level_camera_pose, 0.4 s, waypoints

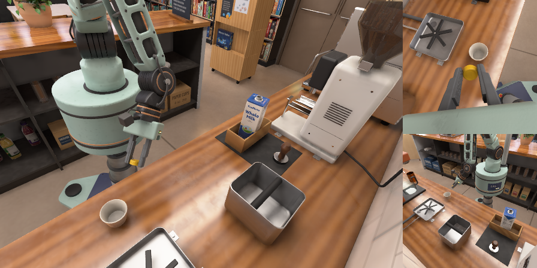R -142 426 341, -20 75 -63, -96 -2 28, 26. Camera 582, 6 66 75, 100 -8 0
R465606335480575437404498528026

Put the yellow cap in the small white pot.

R451626324479572434405500531000
